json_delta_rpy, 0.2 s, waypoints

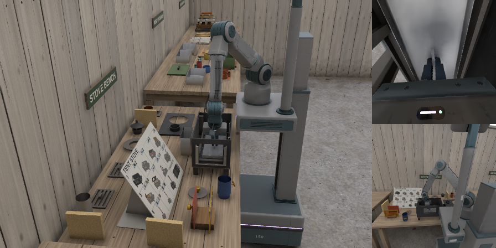R 275 320 767, 0 -26 -97, 100 0 0, 6. Base. Camera 206 1890 1625, 12 -89 -43, -99 -13 -2

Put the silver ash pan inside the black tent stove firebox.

{"arm": {"position": {"x": -0.1, "y": 0.3, "z": -1.2}, "rotation": {"roll": -0.6, "pitch": -0.4, "yaw": 0.0}, "grip": 0.00}}
